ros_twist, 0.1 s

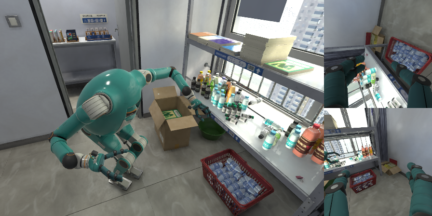R 331 -386 790, 91 41 -7, 40 -91 -8, 126, tips 0 -75 146, 12 74 147, -12 74 147. L 589 253 722, 76 -35 -55, -49 24 -84, 60, tips 0 39 145, 12 -38 146, -12 -38 147. Base. Camera 711 -814 1459, -33 77 -54, 91 41 2

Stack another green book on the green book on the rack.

right_twist: {linear: {x: 0.000, y: 0.000, z: 0.000}, angular: {x: 0.00, y: 0.00, z: 0.00}}
right_gripper: {position: 0.126}
right_thumb: {thumb_x: 0.000, thumb_y: 0.000, thumb_z: 0.000}
right_index: {index_x: 0.000, index_y: 0.000, index_z: 0.000}
right_middle: {middle_x: 0.000, middle_y: 0.000, middle_z: 0.000}
left_twist: {linear: {x: 0.000, y: 0.000, z: 0.000}, angular: {x: 0.00, y: 0.00, z: 0.00}}
left_gripper: {position: 0.060}
left_thumb: {thumb_x: 0.000, thumb_y: 0.000, thumb_z: 0.000}
left_index: {index_x: 0.000, index_y: 0.000, index_z: 0.000}
left_middle: {middle_x: 0.000, middle_y: 0.000, middle_z: 0.000}
cmd_vel: {linear: {x: -0.111, y: 0.166}, angular: {z: 0.24}}
